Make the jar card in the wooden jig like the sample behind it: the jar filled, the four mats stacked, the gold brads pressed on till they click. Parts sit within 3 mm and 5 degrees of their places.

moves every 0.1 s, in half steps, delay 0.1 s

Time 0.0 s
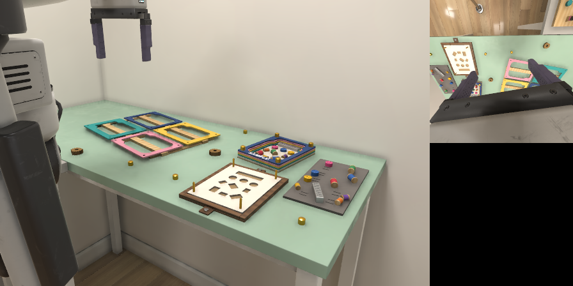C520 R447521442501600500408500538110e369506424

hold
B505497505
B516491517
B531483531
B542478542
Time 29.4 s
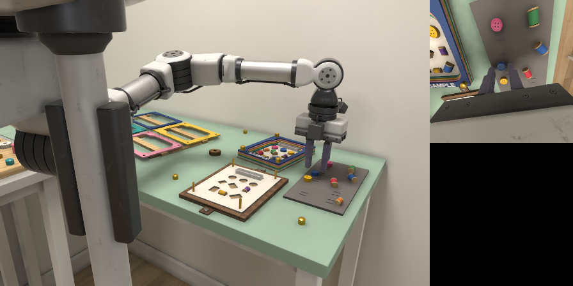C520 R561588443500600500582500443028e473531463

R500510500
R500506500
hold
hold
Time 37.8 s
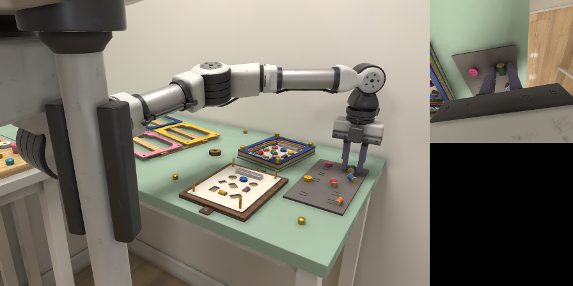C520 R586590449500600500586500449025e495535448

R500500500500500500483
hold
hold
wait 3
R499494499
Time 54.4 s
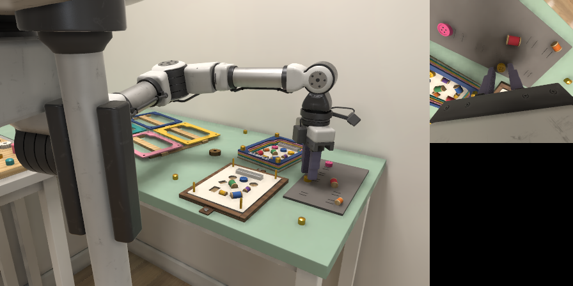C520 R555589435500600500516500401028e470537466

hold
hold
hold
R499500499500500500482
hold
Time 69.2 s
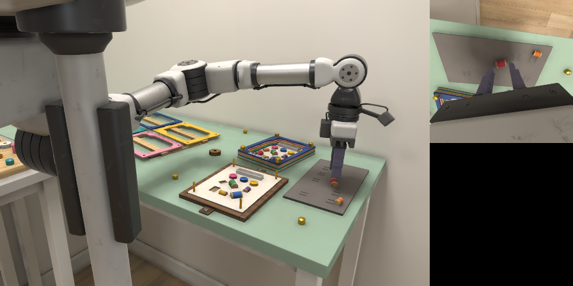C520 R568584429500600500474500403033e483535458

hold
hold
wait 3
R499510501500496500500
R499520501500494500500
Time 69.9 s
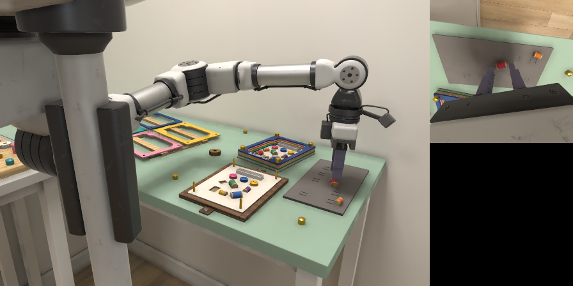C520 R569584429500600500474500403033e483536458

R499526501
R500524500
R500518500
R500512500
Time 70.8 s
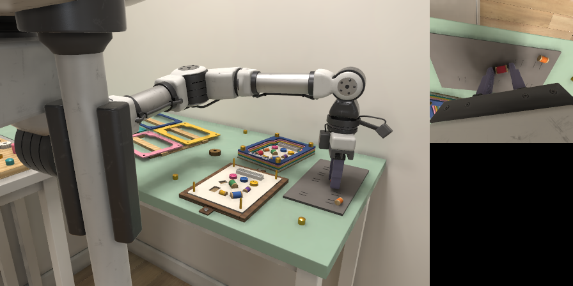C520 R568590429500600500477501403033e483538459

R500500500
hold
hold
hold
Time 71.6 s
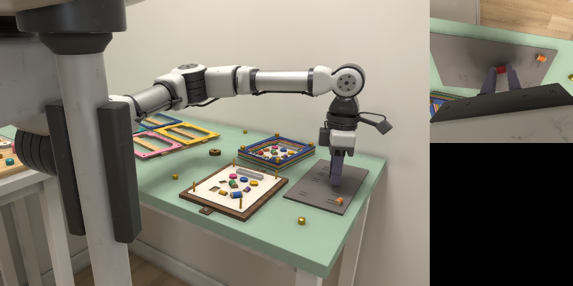C520 R568588429501600500477500403023e482538459

R423460492499512501500
R392472490496516502500e421496541
R373488487494518503500e407510545
R368496484493520505500
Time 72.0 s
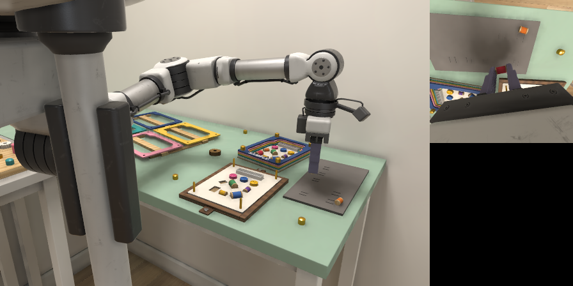C520 R552581427500600498468498405023e472534464

R366500483493522505500
R365500484493522505500
R365502484493520505500e388496522
R365504484493520505500e383484512
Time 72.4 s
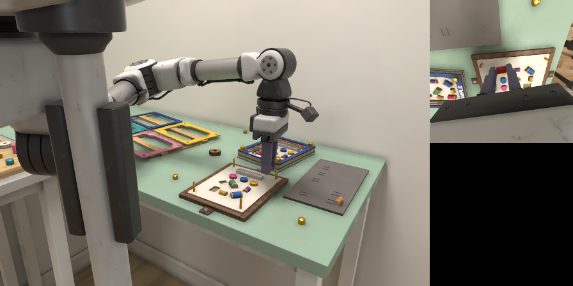C520 R525580424498600494455494411023e451537472

R379508487494518503500
R402512488496516504500
R430516490497510503500
R456520495499506501500
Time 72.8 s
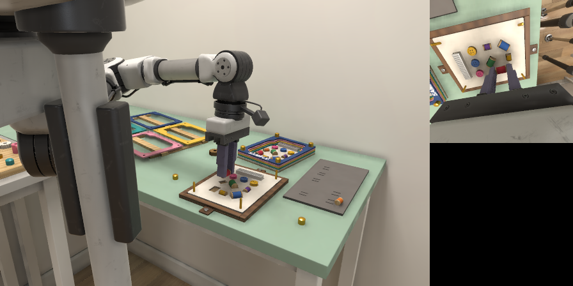C520 R503582422495600492445490417023e430536474

R477520498499504501500
R492514500
R499508499
hold
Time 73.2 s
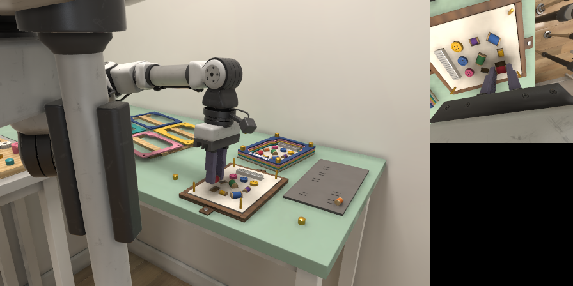C520 R498585421494599491443489419023e425539474

hold
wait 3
R500510500
R501520499
R501520499
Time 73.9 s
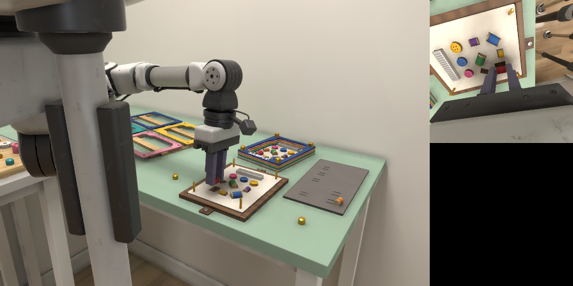C520 R498586421494599491443489418023e425539474

R501512501
R501506501
R502504504501500499500
R501504501507500495500
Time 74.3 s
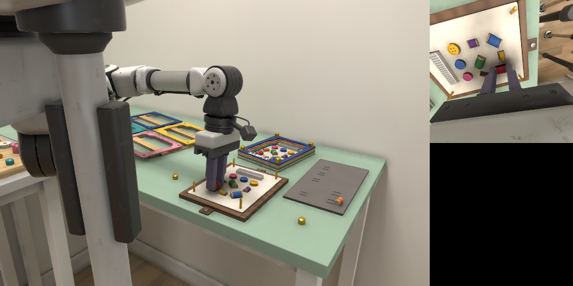C520 R499589421494599491443489418023e425541474

R500504500510500493500
R500504500512498492500
R499504499510498493500
R499502499507500495500
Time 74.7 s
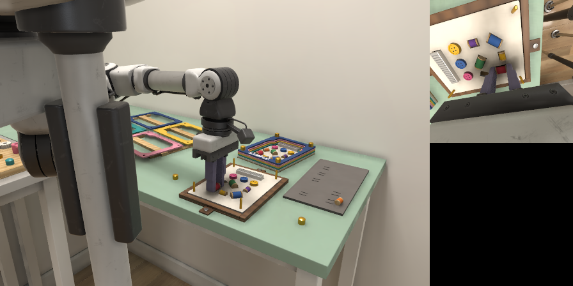C520 R499590421498600497443496418023e425540474

hold
hold
R500502500500500500510
R500502500500500500504
hold
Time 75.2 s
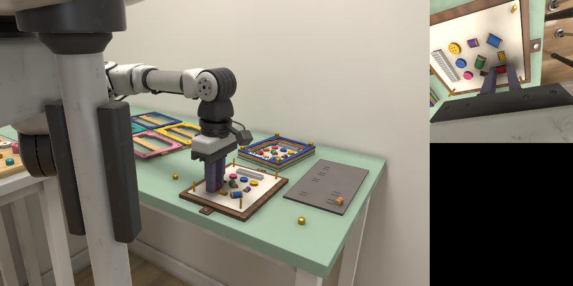C520 R498590421500600500443500418023e425539474

hold
hold
R500500500
hold
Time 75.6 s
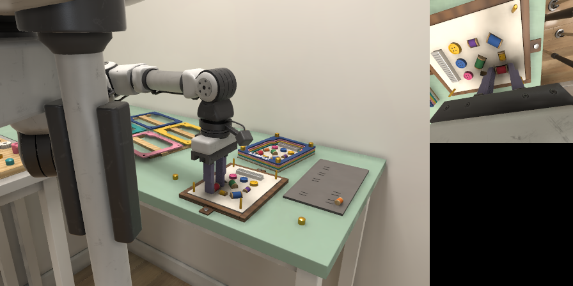C520 R499590421500600500443500418027e425539474

hold
R500494500
R501480499
R517468496
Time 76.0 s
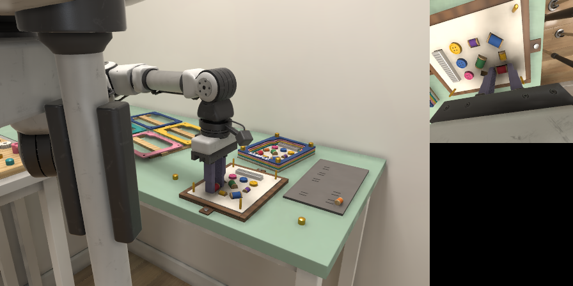C520 R498590421500600500443500418027e425539474

R542464493
R574470487500502500500
R601480482500504500500
R615490478500506500500
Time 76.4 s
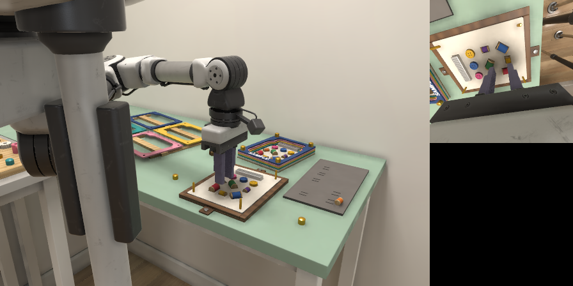C520 R504584420500600500443500418027e433534474

R622496477e622494479
R622500477501504499500e616500474
R622500477500504497500
R622500477499506499500
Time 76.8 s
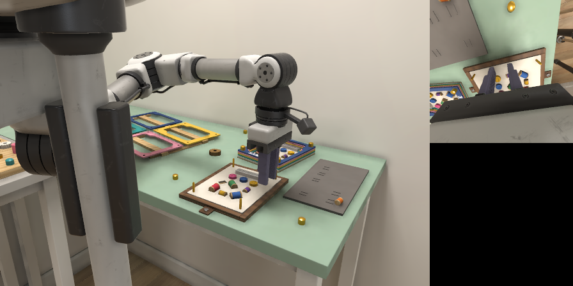C520 R530582415500600500440500420027e458532470

R624502478
R612504478501504499500
R591506484501504499500
R567506489
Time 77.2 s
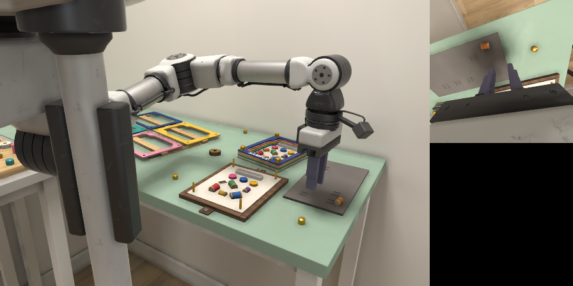C520 R553582410499600500438499422027e478532461

R546510494
R528510496
R513508498
R503506500
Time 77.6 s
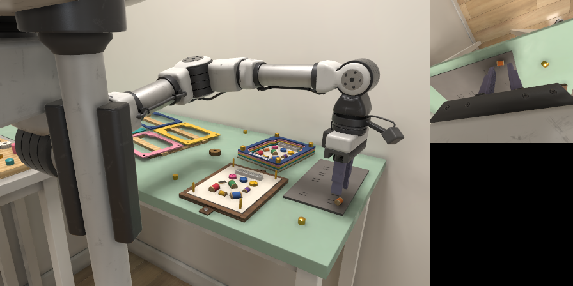C520 R564584408500600500437500422027e486533455

hold
R499502501500502500500
R500500500
hold
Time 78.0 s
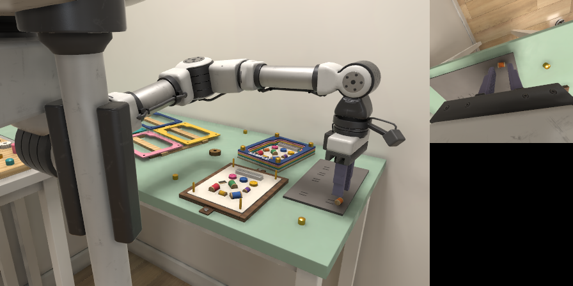C520 R564585408500600500437500423027e487533455

hold
hold
R500510500500506500500
R500520500500510500500
R500526500500508500500
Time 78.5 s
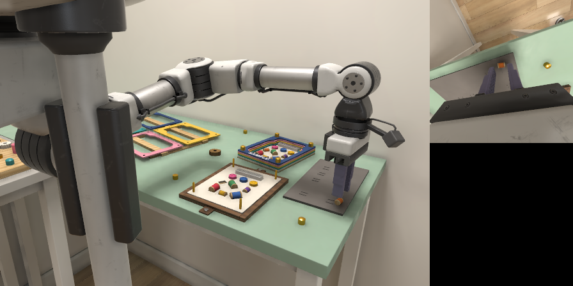C520 R564585408500600500435500424027e487533455

R500524500
R500518500
R500510500
R500504500
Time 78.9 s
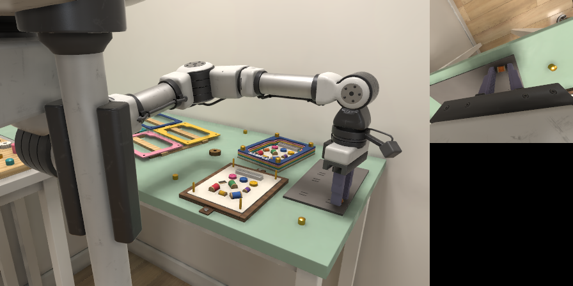C520 R564590408500600500433500426027e487536456

hold
hold
hold
R500500500500500500482
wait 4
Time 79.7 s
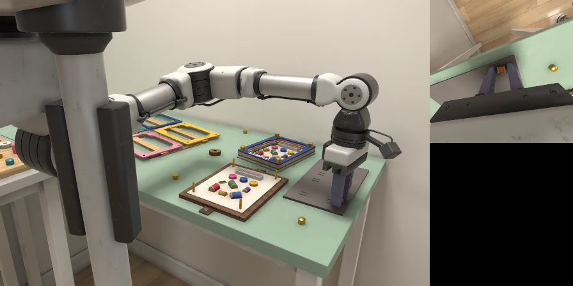C520 R564590408500600500433500426027e487536456

hold
R500492500
R499480501
R485466505501504499500
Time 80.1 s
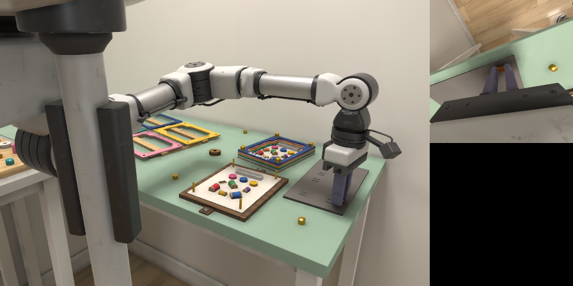C520 R564590408500600500433500426016e487536456

R462458514501508499500
R433460523503512497500
R407472534503516497500e414490549
R390486540504520496500e396498554
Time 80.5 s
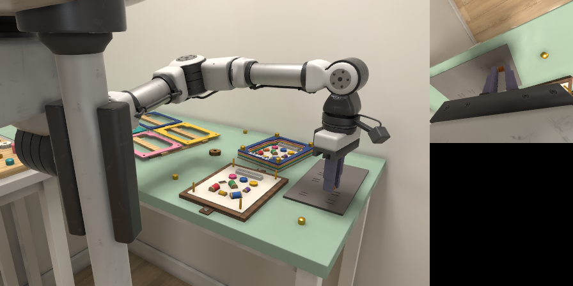C520 R558582411501600501429502429016e480532459

R384496543505520494500e389506550
R384500540507520493500
R384502540507522493500
R384502540505522494500
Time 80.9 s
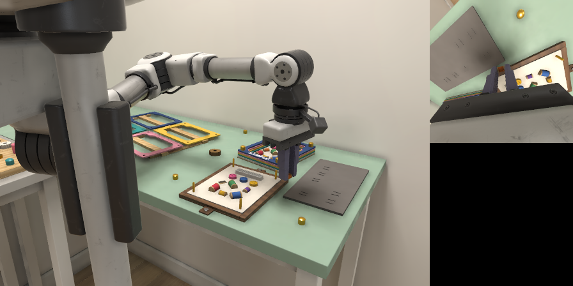C520 R535581419507600504420508440016e458532469

R383504542504520496500
R394508535503518497500
R413512529503516497500
R439516519501512499500
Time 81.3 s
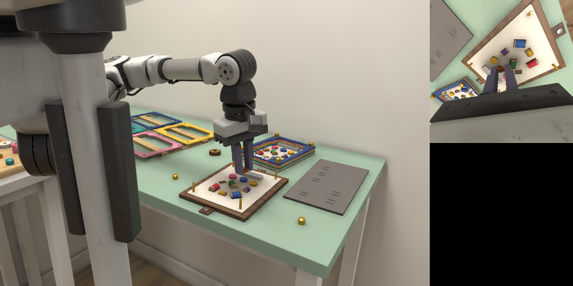C520 R515581426511599506414513451016e431536474

R461520513500508500500
R480518506
R492514503
R499508501
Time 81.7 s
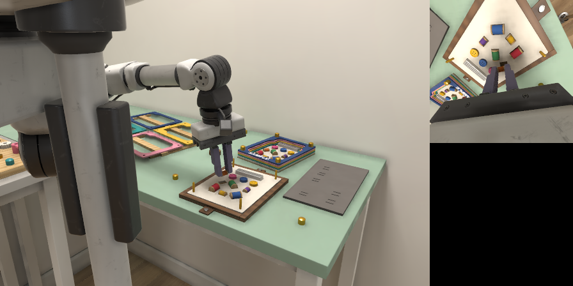C520 R504584430513599506411514458016e419540473

hold
hold
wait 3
R500508500
R500516497
